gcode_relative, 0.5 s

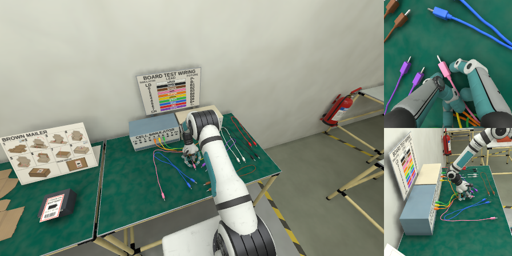R 565 -37 863, -50 -3 -87, 86 5 -50, 39, tips 0 28 100, 17 -6 147, 16 22 109, -16 22 108, -18 -5 146. Base. Camera 22 160 1731, 69 -24 -68, -32 -95 0

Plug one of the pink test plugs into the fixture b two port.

G91 G1 X0.0 Y0.0 Z0.0 A0.0 B0.0 C0.0 S39.4
M100 (index) -18.5 5.8 -10.3
M100 (little) 18.0 4.8 -10.0
